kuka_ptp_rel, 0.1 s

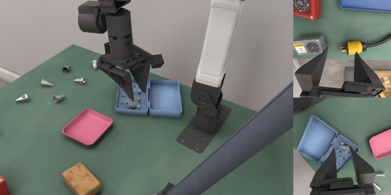R joints 12 1 121 68 86 21, 232 -235 857, -19 3 -98, 16 99 0, 41. L joints 2 24 77 79 92 -1, 396 297 913, 0 4 -100, 4 100 4, 75. Camera -80 260 1314, 39 -67 -63, -83 -56 8

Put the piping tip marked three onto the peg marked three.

R: PTP_REL {A1 0.39, A2 -4.57, A3 2.99, A4 -2.82, A5 1.91, A6 6.02}
R: GRIP(41.2)
